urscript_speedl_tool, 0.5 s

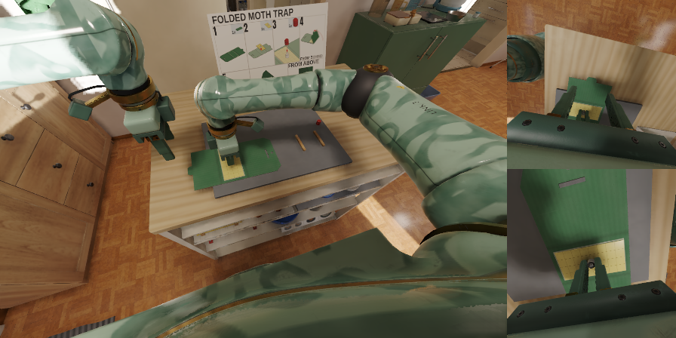R -73 417 305, 0 100 1, 29 1 -96, 13. L -202 306 264, -1 100 1, -27 -1 96, 54. Base. Camera 445, 0 84 54, 100 0 0

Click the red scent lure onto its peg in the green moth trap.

speedl(in_tool([0.006, -0.002, -0.009, 0.00, 0.00, 0.00]), a=5) # right
rq_move(167) # right
speedl(in_tool([0.000, 0.000, 0.000, 0.00, 0.00, 0.00]), a=5) # left
rq_move(130) # left
set_base([0.000, 0.000, 0.000])
